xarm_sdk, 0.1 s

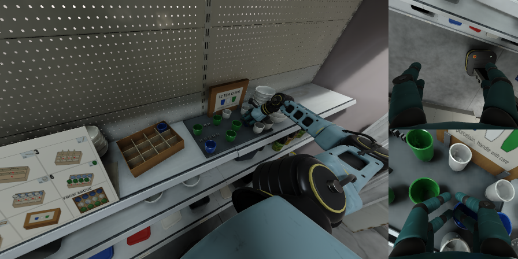R 353 -674 66, 59 -2 -81, 22 -96 19, 6, tips 18 -11 131, 19 11 131, -19 7 129, -19 -7 129. L 342 440 125, 0 0 -100, 0 -100 0, 112, tips 19 66 131, 19 -66 131, -19 -66 131, -19 66 131. Base. Head -42 43. Camera 113 -56 544, 54 -49 -69, -67 -74 0
right.set_servo_cartesian([352.8, -674.0, 65.7, 166.9, -33.9, 20.4])
right.set_gripper_position(45)
right.move_thumb(18.5, -11.0, 130.7)
right.move_index(18.6, 11.1, 130.9)
right.move_middle(-18.6, 7.2, 129.0)
right.move_ring(-18.6, -6.8, 128.8)
left.set_servo_cartesian([341.6, 439.6, 124.6, 180.0, 0.1, 0.0])
left.set_gripper_position(850)
left.move_thumb(18.6, 66.1, 131.0)
left.move_index(18.6, -66.1, 131.0)
left.move_middle(-18.6, -66.1, 131.0)
left.move_ring(-18.6, 66.1, 131.0)
base.move(0.0, 0.0, 0.0)
head.move(-42.0, 43.3)

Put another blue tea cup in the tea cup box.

right.set_servo_cartesian([352.9, -674.1, 65.9, 166.9, -33.9, 20.5])
right.set_gripper_position(47)
right.move_index(18.6, 11.0, 130.9)
right.move_middle(-18.6, -7.6, 122.1)
right.move_ring(-18.6, 8.6, 120.3)
left.set_servo_cartesian([341.5, 439.6, 124.6, 180.0, 0.1, 0.0])
base.move(-0.1, 0.0, 0.0)
